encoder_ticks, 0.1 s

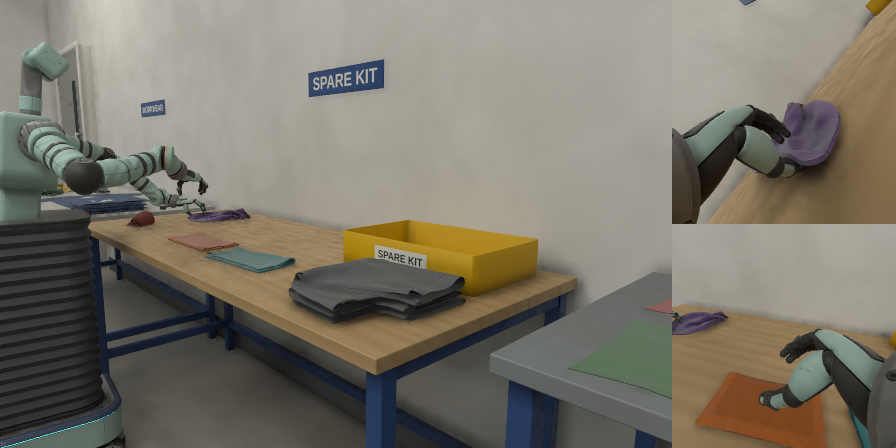R joints 14 71 -7 122 85 -51 68, 470 -259 191, 10 64 -76, 99 -7 8, 55, tips 12 5 104, 18 73 105, 3 74 105. L joints 72 48 -113 45 67 37 24, 693 315 25, 52 -25 -82, -73 36 -57, 35, tips 11 -17 105, 18 -64 106, 4 -64 105. Torso joints 252. Base. Camera -74 -1925 349, 56 81 -16, 82 -57 0
2204,2860,1970,3434,3012,1467,2818,55,12,5,104,18,73,105,3,74,105,2869,2594,758,2563,2811,2472,2322,35,11,-17,105,18,-64,106,4,-64,105,252,0,0,2048

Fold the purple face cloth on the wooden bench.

2205,2861,1970,3434,3012,1466,2818,56,12,6,104,18,73,105,4,73,105,2870,2618,776,2627,2895,2435,2242,40,14,-11,105,18,-64,105,4,-64,105,252,0,0,2048
